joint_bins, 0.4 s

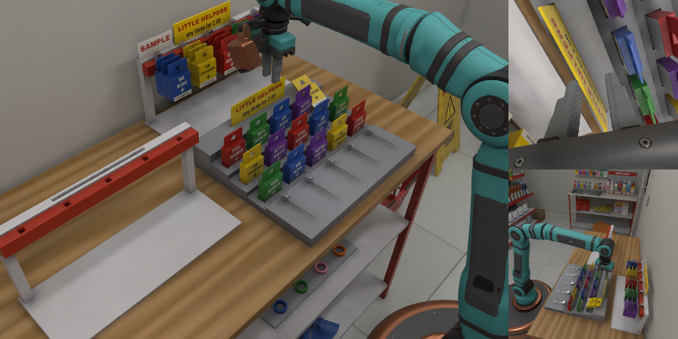R joints 25 10 83 0 86 -85, 699 -294 182, 0 0 -100, -87 50 0, 26. Camera 313 716 854, 28 -68 -68, -91 -40 2

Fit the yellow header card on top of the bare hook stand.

125 134 127 129 124 107 60
